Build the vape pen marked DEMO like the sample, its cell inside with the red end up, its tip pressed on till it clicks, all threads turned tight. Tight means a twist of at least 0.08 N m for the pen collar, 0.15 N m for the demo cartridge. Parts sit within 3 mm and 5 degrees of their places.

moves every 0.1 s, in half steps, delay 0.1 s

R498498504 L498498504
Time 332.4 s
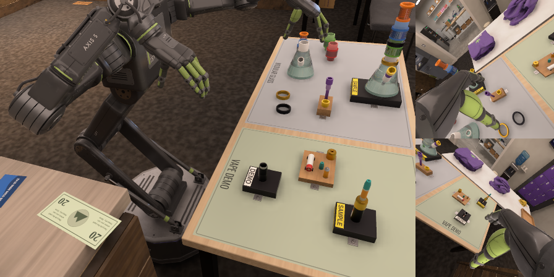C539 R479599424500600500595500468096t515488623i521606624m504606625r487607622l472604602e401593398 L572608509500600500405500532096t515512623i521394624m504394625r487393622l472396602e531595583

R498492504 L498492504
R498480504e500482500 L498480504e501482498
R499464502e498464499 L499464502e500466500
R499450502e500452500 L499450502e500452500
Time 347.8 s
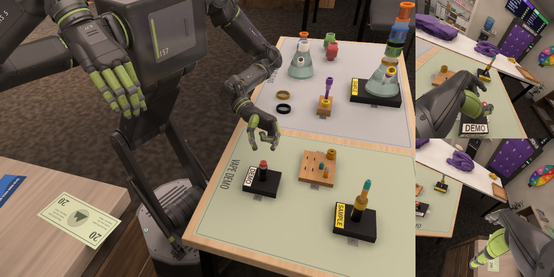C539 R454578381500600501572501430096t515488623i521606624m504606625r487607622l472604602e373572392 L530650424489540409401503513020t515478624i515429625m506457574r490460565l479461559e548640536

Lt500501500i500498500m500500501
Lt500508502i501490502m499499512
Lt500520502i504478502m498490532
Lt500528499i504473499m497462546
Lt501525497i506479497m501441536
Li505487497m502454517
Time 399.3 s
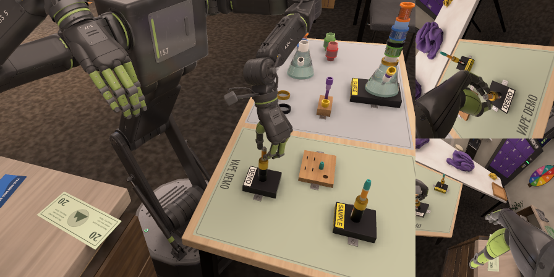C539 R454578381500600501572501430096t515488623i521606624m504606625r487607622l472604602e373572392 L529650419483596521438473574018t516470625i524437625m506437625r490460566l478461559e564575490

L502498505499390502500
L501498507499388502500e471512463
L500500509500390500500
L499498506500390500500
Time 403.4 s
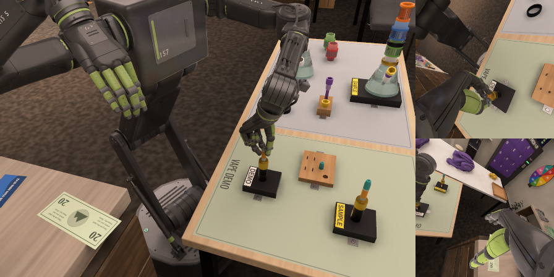C539 R454578381500600501572501430096t515488623i521606624m504606625r487607622l472604602e374572391 L529650419513596476549472417006t515463624i524443625m505442625r490457556l478458551e554584477

L505498504499610497500e487474485
L503498503501572498500
L501496503501528498500t498488496i499505498m501505498
Lt498490497i499504499m501504499
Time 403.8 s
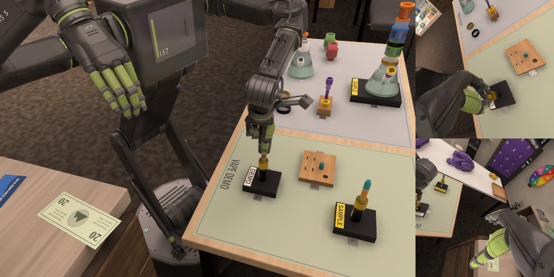C539 R454578381500600501572501430096t515488623i521606624m504606625r487607622l472604602e374571391 L529650419494596473481472406006t515463624i524443625m505442625r490457556l478458551e552579475

hold
L501498503t498491498
Lt499497499i500502499m500502499
L501498503500494500500t500501500i500499500m500499500
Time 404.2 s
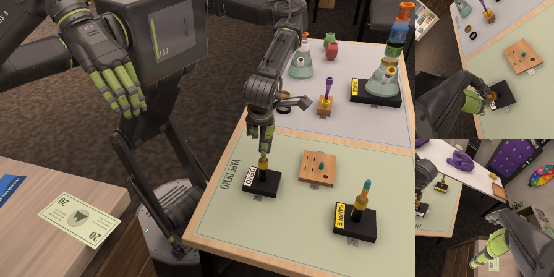C539 R454578381500600501572501430096t515488623i521606624m504606625r487607622l472604602e374572391 L529650419494596473479473406007t514464624i524443625m506441625r490457556l478458551e552579475

L499498502500472500500t500503500i500497500m500497500
L498498504498446499500t501503500i500496500m500496500
L496498505498420499500
L497498503500402500500t500502500i500497500m500499500r500500501l500500501e509512510
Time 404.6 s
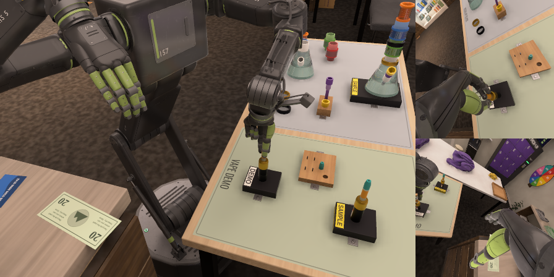C539 R455578381500600501572501430096t515488623i521606624m504606625r487607622l472604602e374572391 L529650419500596473499473404012t514467624i524440625m506438625r490457556l478458551e552581475

L495498502500392500500t500502500r500500503l500502504
L496496500500390500500r500501503l500501503e518510519
L497498501499390502500i499499500r500502506l501501504
L498498499499390502500r500501504e528502530
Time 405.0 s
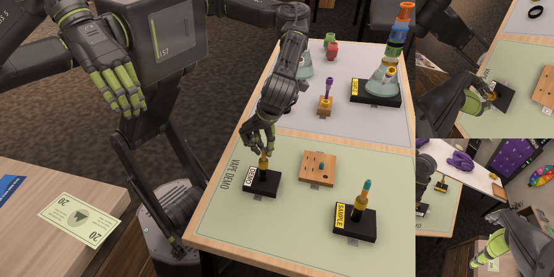C539 R454578381500600501572501430096t515488623i521606624m504606625r487607622l472604602e373572391 L529650419520596481566472431016t515469624i524437625m506437625r490458559l478459554e555583478

L498500499500390500500r500500504l501502504
L500496500500390500500r500500502e530490535
Re499496502 L500496500498390499500r500500502l501501503
L501496498498390499500r500500502l500500502
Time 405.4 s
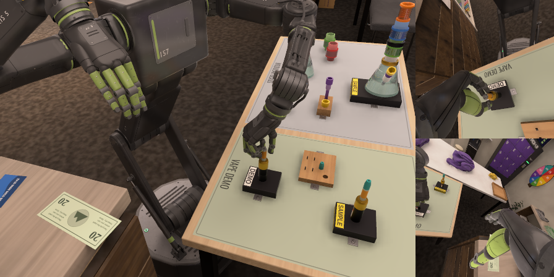C539 R455578381500600501572501430096t515488623i521606624m504606625r487607622l472604602e374572391 L529650419528596501596472502017t515469624i523437625m506437625r490459564l479461558e561583486

L501496498499394502500r500500502
L502500501499398502500r500501501
L502498501499402502500
L502498501499406502500e500460504
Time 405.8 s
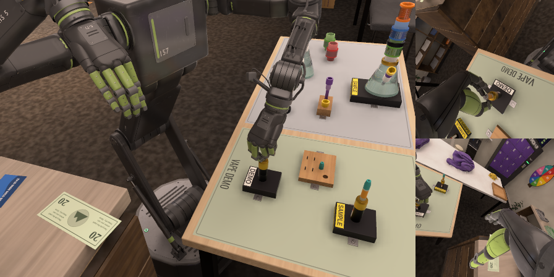C539 R455578381500600501572501430096t515488623i521606624m504606625r487607622l472604602e373572392 L529650419519596520565472571017t515469624i523437625m506437625r490459566l478461560e566577492

L504498502500406500500
L503498503500406500500e497490497
L503498503500404500500e500526496
L503498503500398500500
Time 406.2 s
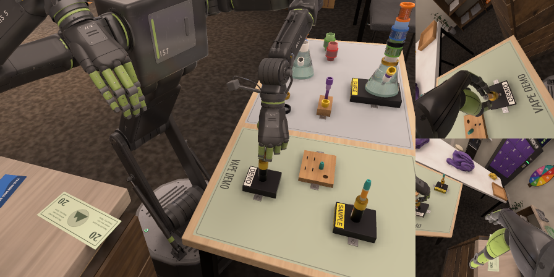C539 R454578381500600501572501430096t515488623i521606624m504606625r487607622l472604602e373572392 L529650419502596528503472596017t515469624i523437625m506437625r490460566l478461560e565571492

L505498504500390500500
L503496503500388500500
L502498505500388500500
L502500505500390500500
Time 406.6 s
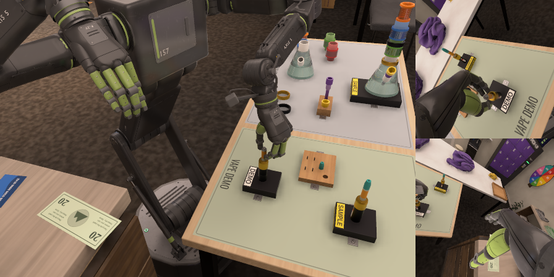C539 R455578381500600501572501430096t515488623i521606624m504606625r487607622l472604602e373572392 L529650419481596520434473570017t515469624i523437625m506437625r490460566l478461560e563574489

L499498506500390500500e473510466
L499498506500390500500
L499498506500390500500
L499500508500390500500e474512471
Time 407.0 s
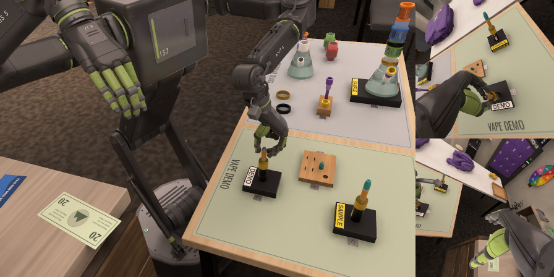C539 R454578381500600501572501430096t515488623i521606624m504606625r487607622l472604602e373572391 L529650419473596499404473498017t515469624i523437625m506437625r490460566l478461560e558577482

L499498508500398500500e475502473
L498496504500438500500
L499498502500478500500
hold
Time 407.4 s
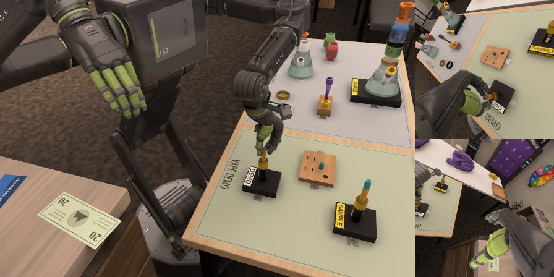C539 R454578381500600501572501430096t515488623i521606624m504606625r487607622l472604602e373571392 L529650419479596482427473438017t515469624i523437625m506437625r490460566l478461560e554579477

hold
hold
hold
Lt500495500i500504500m501504500
L501498503498502499500
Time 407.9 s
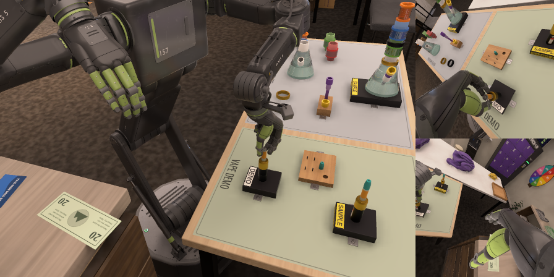C539 R455578381500600501572501430096t515488623i521606624m504606625r487607622l472604602e373571392 L529650419480596482428473437017t515469624i523437625m506437625r490460566l478461560e554579477

L501498503498510499500t500495500i500505500m500504500
L501498503500524500500t500499500i500505500m499500500
L502498501500550500500i500505500
L502498501500576500500t501496499i500501500m500501500
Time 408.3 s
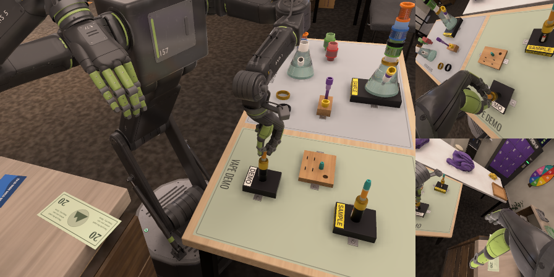C539 R454578381500600501572501430096t515488623i521606624m504606625r487607622l472604602e373571392 L529650419477596485420473447010t515466625i524442626m506440625r490460566l478461560e554579477

L500498500500594500500t501490497i499502499m500504499r500500499l501500498e518482519
L500498500500604500500t501486496i499504498m500506498r500500497
L501498498500606500500t500485495i499505497m500506497l501499497e523480528
L500498500500606500500t499485495i499506498m500507497r500500497
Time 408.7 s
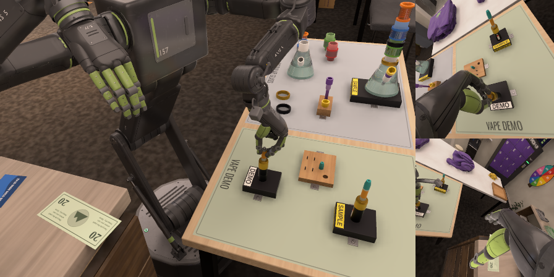C539 R454578381500600501572501430096t515488623i521606624m504606625r487607622l472604602e373571392 L529650419473596504405473513007t517464624i524443625m506441625r490460564l479461558e558576482

L500498500498606499500t499484494m500507497r500500497l501500497
L500498500498608499500r500500497l500500498e526494536
L500498500500606500500r500500497l500500498
L498498499500606500500t498485495r500499497l500500498
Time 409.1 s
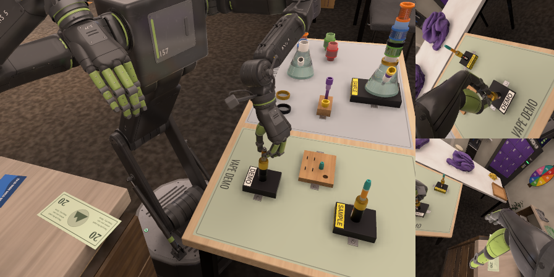C539 R454578381500600501572501430096t515488623i521606624m504606625r487607622l472604602e373571391 L529650419485596522443473578006t517463624i524443625m506441625r490460560l479460555e563574489

L499498502499602502500e514506522
L499498502499598502500i499505498r500499498l500499498
L499498502500598500500
L499498502500596500500
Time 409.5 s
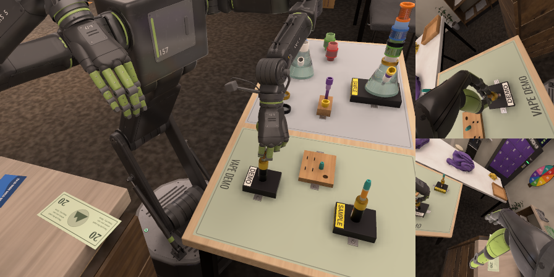C539 R454578381500600501572501430096t515488623i521606624m504606625r487607622l472604602e373571392 L529650419505596527513472595006t517463624i524444625m506441625r490459558l478460552e566575493

L499498502499596502500t497485494m500508496r500499499l500499499
L499498502499598502500
L500498504500598500500e486526478
L500498504502604501500r499499499
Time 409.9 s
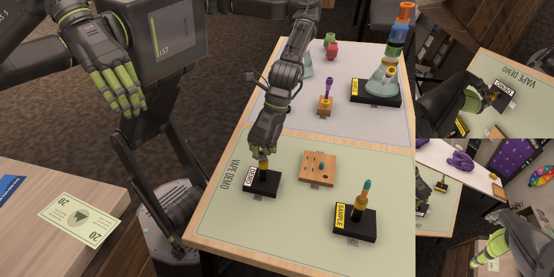C539 R454578381500600501572501430096t515488623i521606624m504606625r487607622l472604602e373571392 L529650419522596517573473562006t517463624i524443625m506441625r490458557l478459551e566581493

L500498504502606501500
L500498504500606500500e471510461
L500498504500608500500
L500498504501610498500t496486495
